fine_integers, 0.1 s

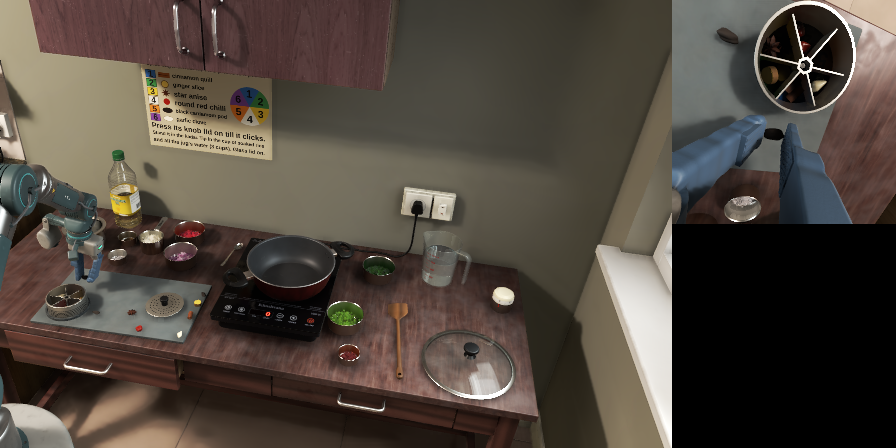R 663 -119 67, 7 14 -99, 42 89 15, 22. Base. Camera -802 -441 1142, 81 -24 -54, -25 -97 5
66257,-11935,6681,6771,30190,2321,2236,0,0,0

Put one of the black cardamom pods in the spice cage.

63625,-9070,8255,7683,29936,2309,2146,0,0,0
